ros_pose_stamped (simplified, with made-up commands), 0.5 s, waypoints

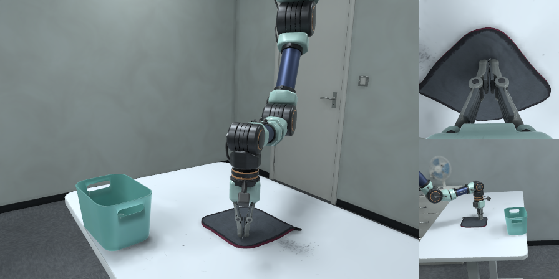R 441 -169 19, 0 0 -100, 0 -100 0, 1. Base. Camera 1181 -188 420, -97 -8 -23, -9 100 0
pose: {position: {x: 0.4409, y: -0.1688, z: 0.0187}, orientation: {x: 1.000, y: 0.000, z: 0.000, w: 0.001}}
gripper: {position: 0.0010}
base: {forward: 0.0000, left: 0.0000, turn_left: 0.000}

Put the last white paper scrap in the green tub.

pose: {position: {x: 0.4448, y: -0.2845, z: 0.1071}, orientation: {x: 0.996, y: 0.065, z: 0.037, w: 0.055}}
gripper: {position: 0.0003}
base: {forward: 0.0001, left: 0.0002, turn_left: 0.000}
